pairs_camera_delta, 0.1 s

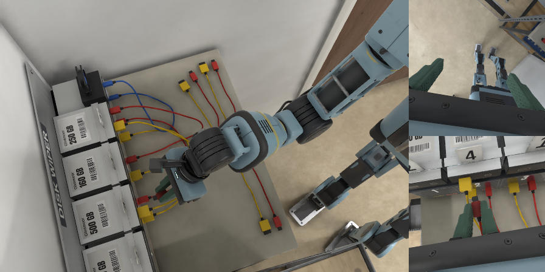R -94 131 904, -52 50 69, -39 -86 32, 15. L 473 300 576, 0 35 94, -66 -71 27, 110. Camera 1030, 0 -36 -93

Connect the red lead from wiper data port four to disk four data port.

R: position x=-21 y=-7 z=+16 rotation rx=+0.5 ry=+1.4 rz=+3.7 grip=-14 | L: position x=+0 y=+0 z=+0
